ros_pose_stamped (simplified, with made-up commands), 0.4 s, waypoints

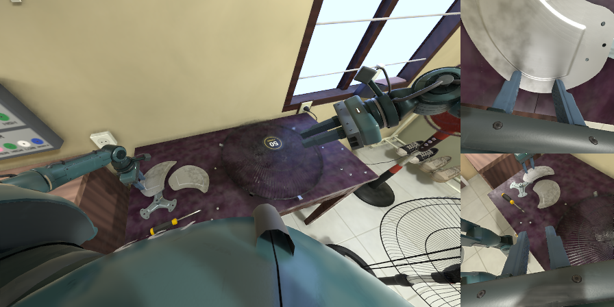R 419 -115 1132, 0 77 -64, 100 0 0, 24. L 391 492 764, 2 -6 -100, -88 -47 1, 43. Base. Head 11 49. Camera 105 14 1395, 65 13 -75, 20 -98 0
right_pose: {position: {x: 0.4188, y: -0.1152, z: 1.1324}, orientation: {x: -0.640, y: -0.641, z: -0.299, w: 0.301}}
right_gripper: {position: 0.0240}
left_pose: {position: {x: 0.3910, y: 0.4916, z: 0.7644}, orientation: {x: 0.857, y: -0.514, z: 0.024, w: 0.019}}
left_gripper: {position: 0.0434}
base: {forward: 0.0000, left: 0.0000, turn_left: 0.000}
head: {pan: 0.200, tilt: 0.850}

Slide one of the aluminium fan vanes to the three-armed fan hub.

right_pose: {position: {x: 0.4198, y: -0.1143, z: 1.1316}, orientation: {x: -0.641, y: -0.641, z: -0.298, w: 0.301}}
left_pose: {position: {x: 0.3941, y: 0.4878, z: 0.7573}, orientation: {x: 0.855, y: -0.518, z: 0.028, w: 0.021}}
left_gripper: {position: 0.0437}
base: {forward: 0.0001, left: 0.0000, turn_left: 0.000}
head: {pan: 0.201, tilt: 0.847}
